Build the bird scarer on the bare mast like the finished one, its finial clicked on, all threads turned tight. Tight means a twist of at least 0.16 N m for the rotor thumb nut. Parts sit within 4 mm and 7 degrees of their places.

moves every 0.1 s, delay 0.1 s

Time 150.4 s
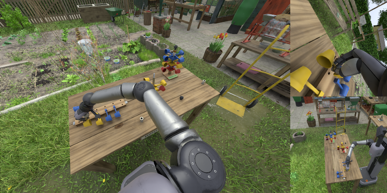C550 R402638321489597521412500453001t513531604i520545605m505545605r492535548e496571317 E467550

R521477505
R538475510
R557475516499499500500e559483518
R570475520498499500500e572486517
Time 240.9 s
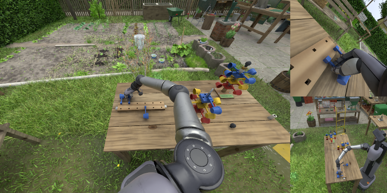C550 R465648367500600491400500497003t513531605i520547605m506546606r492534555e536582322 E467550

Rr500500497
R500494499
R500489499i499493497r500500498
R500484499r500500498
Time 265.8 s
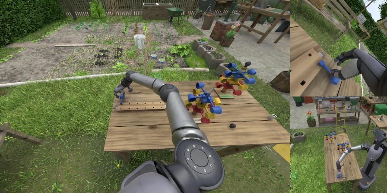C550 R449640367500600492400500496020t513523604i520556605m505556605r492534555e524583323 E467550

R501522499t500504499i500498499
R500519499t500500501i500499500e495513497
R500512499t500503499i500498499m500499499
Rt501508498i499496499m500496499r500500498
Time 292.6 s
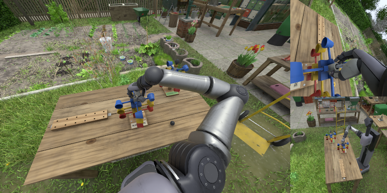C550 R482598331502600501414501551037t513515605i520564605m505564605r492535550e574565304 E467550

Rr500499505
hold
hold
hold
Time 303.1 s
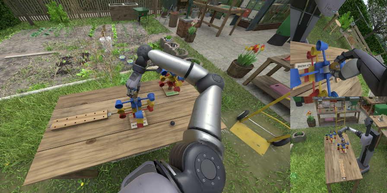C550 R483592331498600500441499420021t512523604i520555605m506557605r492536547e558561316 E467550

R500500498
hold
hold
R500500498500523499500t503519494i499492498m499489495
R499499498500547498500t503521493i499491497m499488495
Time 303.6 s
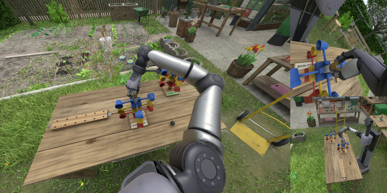C550 R483592331498600500438499422021t512522604i520555605m506557605r492536547e559561315 E467550

R500499498500566498500
R500499498500575499500t504521493
R499499499500577500500
R499499499500579501500
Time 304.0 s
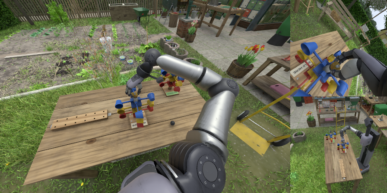C550 R483592331502600500400502493021t512523604i520556605m505558605r492536547e571562308 E467550

R499499499500579502500
R500499499501579502500e504501497
R500499499501579502500
R500499499501579502500
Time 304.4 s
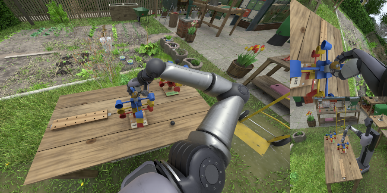C550 R483592331502600499428502569021t513524604i520557605m505558605r492536547e574563305 E467550

R500499500502580502500t502519494i498489497
R500498500502580501500
R500499499502580500500e440463526
R500499499502580499500e436453518
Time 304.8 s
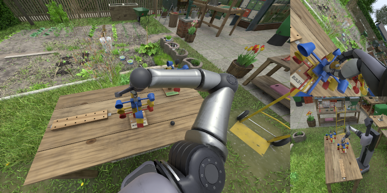C550 R483592331500600498493502600021t514524604i520556605m505557605r492536547e560555313 E467550

R501499499502579499500e435444506
R501498499502579498500e436439495
R502498499502580498500e439439485
R502498499502577498500t500515495i499492498m500491496e443446479
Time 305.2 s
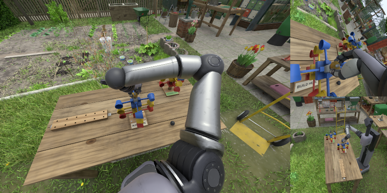C550 R483592331499600498569502573021t514523604i520556605m505557605r492536547e541538314 E467550

R502498499502558499500t500505499i500497500m500497499
Rt500499500i500501500m500501500e476478487
Rt500499500i500503500m500503500
Rt500498500i500504500m500504500
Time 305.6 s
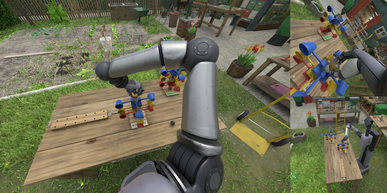C550 R483592331500600500595500532025t514520605i520557605m505558605r492536547e531528310 E467550

Rt500497500i500505500m500505500
Rt499494499i500505500m500504500r500499504
Rt498494499m500503500r500498505
Rt499497499r500498507
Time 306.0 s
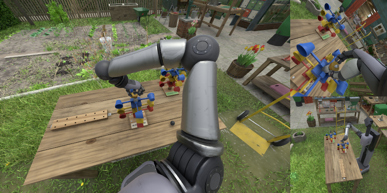C550 R483592331500600500595500530036t514515604i520563605m506563605r492535550e531528309 E467550

Rt499499500
Rr500500504
hold
Rt500501500
hold
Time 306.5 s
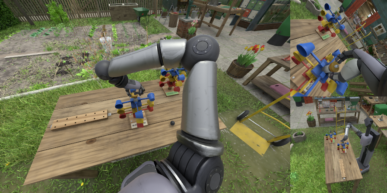C550 R483592332500600500595500530037t513514604i520564605m506564605r492534555e531528309 E467550

hold
R499500499500477500500
R499501499500454500500
R499501498500434500500
R500500497500426500500
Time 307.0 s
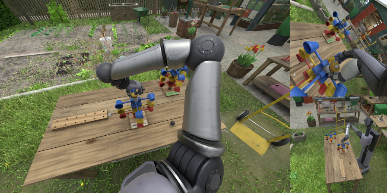C550 R483592332499600499572501569037t513514604i520564605m506564605r492534555e536527308 E467550

R500499497501423500500e563519494
R499499498501422500500
R499499498501422500500
R499499498501422500500
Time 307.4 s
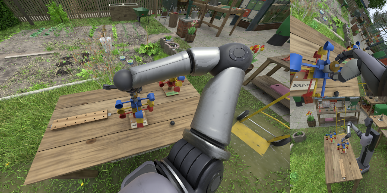C550 R483592331500600499508501600037t513514604i520564605m506564605r492534555e556534306 E467550

R499499498501421500500e562563489
R499499498502421500500
R499499499502422501500
R500498500502424501500
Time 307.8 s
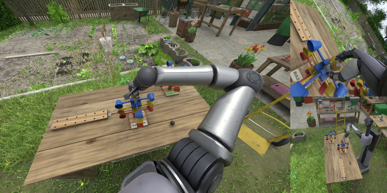C550 R483592331501600498424502565037t513514604i520564605m506564605r492534555e573552303 E467550

R500499500501425501500
R500499501501425502500
R499499501501424502500
R498498501501423502500
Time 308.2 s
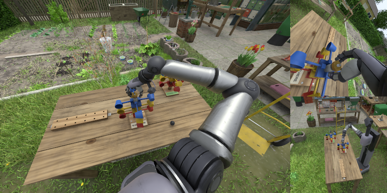C550 R483593331502600499400502501037t513515604i520564605m506564605r492534555e573555304 E467550

R498498500500422502500
R497498499499423502500t500502500i499498500m500498500
R497498498499439503500t500510500i499490500m500490500
Rt500504500i499498500m500499500
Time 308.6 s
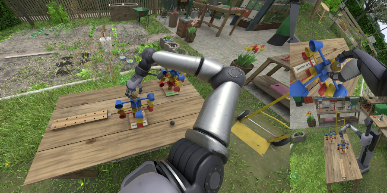C550 R483592331501600500429501430032t513517604i520561605m506562605r492534555e560549311 E467550

Rt501511498i500495499m500496499r500500498
Rt501515495i499495498m499495497
R500499498500498500500t501518495i499492498m499492497r500500497
R499499498500501499500t502518494i499491498m499491497
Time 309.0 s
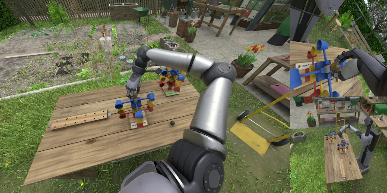C550 R483592331499600500440499420022t513523603i519557604m505559604r492534553e557548312 E467550

R499499498500518499500t502517495m500491498r500500498
R499499498501541499500t502518495m500491498r500500498
R499499499501561500500t501517495i499494498m500492498r500500498e545517477
R499499499501572500500t500512497i500496499m500494498r500500498
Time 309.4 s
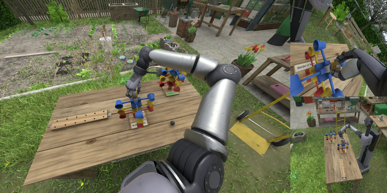C550 R483592331501600501418501443021t513523604i520556604m505558605r492534551e564549309 E467550

R499499499500576501500t500512497i499495499m500493498r500500498
R498499499500576502500t501514496i499493499m500491498r500500498
R498499499500575502500t501516495i499491498m500489497r500501498
R498499500501575502500e508505494
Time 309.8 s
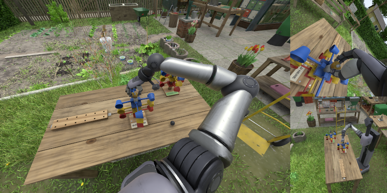C550 R483592331502600500402502519021t513524604i520557605m505560605r492534549e575555303 E467550

R499500500501576501500m500488496
R499499501501577501500r500501499
R500499501502578501500
R500499501502579501500e450443511
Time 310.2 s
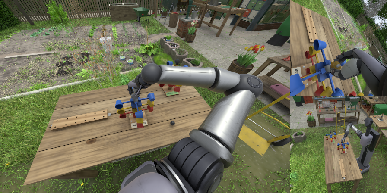C550 R483592331501600498446502584021t513524604i521557605m505559605r492536547e571548303 E467550

R501499501502579500500
R501499501502580499500
R502500501502579499500
R502499500501579498500
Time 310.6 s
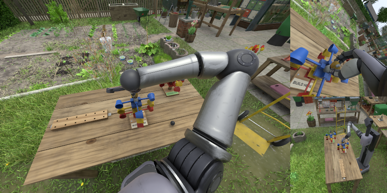C550 R483592332499600498526502596021t515523604i521556605m505558605r492536547e551531306 E467550

R502500499501579498500t499517494m500491497
R502500498500579498500i498493498m500492497e431472489
R502499498501565498500t499509498i499497499m500496499e443475484
R502499498501542498500t500501500i500501500m500501500
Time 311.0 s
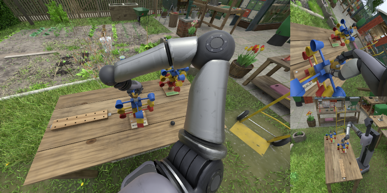C550 R483592332499600499588501547021t515522604i520555605m505557604r492536547e531522304 E467550

Rt500499500i500502500m500502500
Rt500498500i500503500m500503500
R501499498t500497500i500504500m500504500
Rt499495499i500506500m500505500r500499502
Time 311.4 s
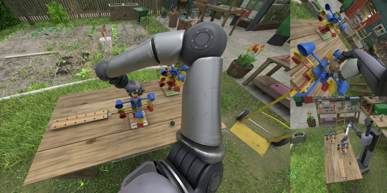C550 R483592332500600500595500531029t515518604i520559605m505560605r492536547e526520303 E467550

Rt498495500r500499504
Rr500499504
Rt498499501m500501501r500499505
Rt499500500r500499504
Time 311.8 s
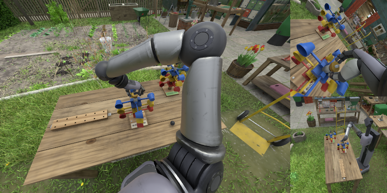C550 R483592332500600500595500531038t513514604i520563605m506564605r492534552e526520303 E467550

Rr500499504
hold
hold
R499500499500477500500
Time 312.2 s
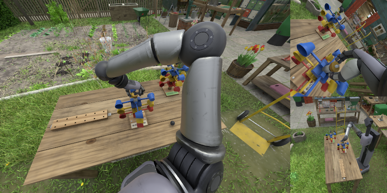C550 R483592332500600500595500531037t513514604i520563605m506564606r492533555e526520303 E467550

R499499499500454500500e528497495
R500499498500434500500
R500498498500426500500e559507496
R500499498500423500500
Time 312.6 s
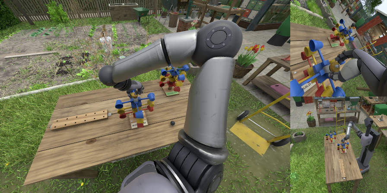C550 R483592332500600500564500576037t513514604i520564605m506564606r492533555e537520301 E467550

R498499497500422500500e578541507
R498500497500422500500e583564512
R498499497501422501500e580583511
R500499499501422501500
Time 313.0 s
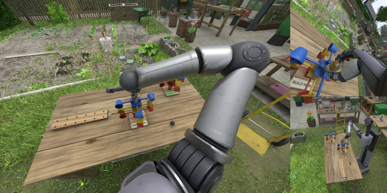C550 R483592331500600498476502597037t513514604i520564605m506564606r492533555e561535304 E467550

R501499500502422501500
R500499500502423501500
R500499500502424501500
R499499500502425501500
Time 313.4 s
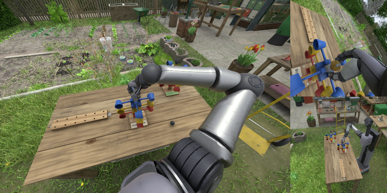C550 R483593331501600498418502557037t513514604i520564605m506564606r492533555e574554302 E467550

R499498501501425502500
R499498501501424502500
R499498501500423502500
R498498500500422502500
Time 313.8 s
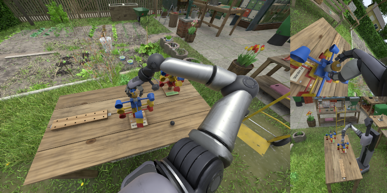C550 R484593331502600500402502481037t513514604i520564605m506564606r492533555e570553305 E467550

R498498499500422503500t500502500i499498500m500497499
R497498498499439503500t500511500i499490500m500489499
R497498498499462502500t500505499i499499500m500498499
Rt501511498i500496500m500495499r500500498
